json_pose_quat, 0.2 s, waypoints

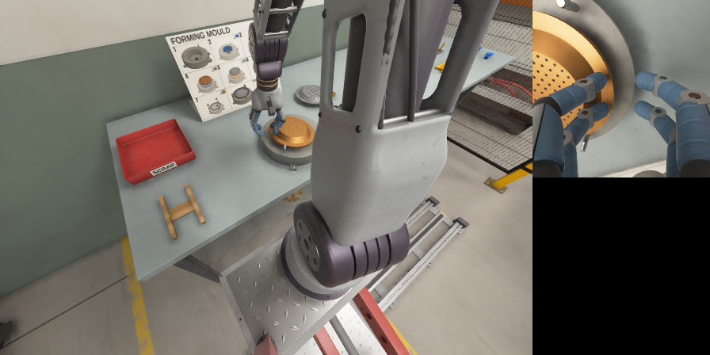R 696 -120 83, 1 0 -100, 39 92 0, 29, tips 19 -22 146, 18 23 147, -18 23 147, -18 -22 146. Base. Camera 283 151 491, 48 -31 -82, -54 -84 0
{"arm": {"position": [0.696, -0.120, 0.083], "rotation": [0.004, 0.196, 0.981, 0.000], "gripper": 0.029, "thumb": [0.019, -0.022, 0.146], "index": [0.018, 0.023, 0.147], "middle": [-0.018, 0.023, 0.147], "ring": [-0.018, -0.022, 0.146]}, "base": [0.000, 0.000, 0.000]}

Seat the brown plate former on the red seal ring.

{"arm": {"position": [0.696, -0.120, 0.073], "rotation": [0.004, 0.196, 0.981, 0.002], "ring": [-0.018, -0.023, 0.147]}}
